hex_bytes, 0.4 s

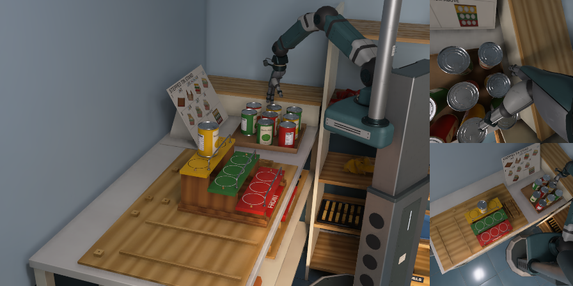R 302 808 2314, 18 80 -58, -23 60 76, 96, tips 20 -13 123, 26 142 99, 4 146 109. Base. Camera 969, 0 41 91, 100 -1 0

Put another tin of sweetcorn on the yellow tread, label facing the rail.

7FF972A0580181681D000800800800800800800800800800800800800
